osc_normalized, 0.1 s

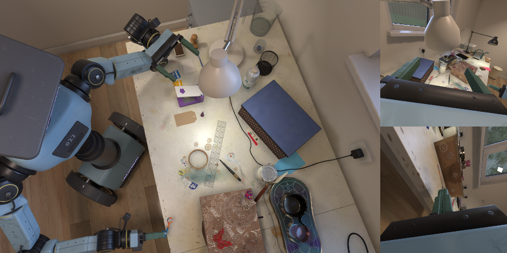R 553 -136 43, 80 56 -21, 18 11 98, 0. L 346 400 374, 98 -16 -7, -17 -98 -7, 110. Camera 573 52 1099, -14 23 -96, 86 51 0

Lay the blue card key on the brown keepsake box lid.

[0.034, 0.044, 0.119, -0.035, 0.047, 0.000, 0.98, 0.000, 0.000, 0.000, 0.000, 0.000, 0.000, -1.00]
